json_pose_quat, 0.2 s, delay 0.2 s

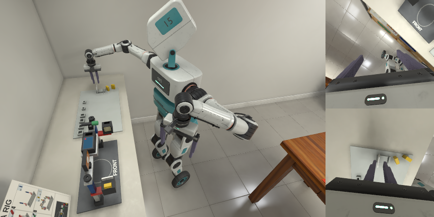R 405 -637 118, 0 0 -100, -95 32 0, 27. L 315 416 348, 0 0 -100, 48 -88 0, 128. Base. Camera 636 752 989, -42 -61 -67, -84 54 4
{"right": {"position": [0.405, -0.637, 0.118], "rotation": [0.000, 0.583, -0.813, 0.000], "gripper": 0.027}, "left": {"position": [0.315, 0.416, 0.348], "rotation": [0.001, -0.969, -0.247, 0.000], "gripper": 0.128}, "base": [0.000, 0.000, 0.000]}

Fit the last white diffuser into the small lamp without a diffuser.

{"right": {"position": [0.411, -0.634, 0.104]}}
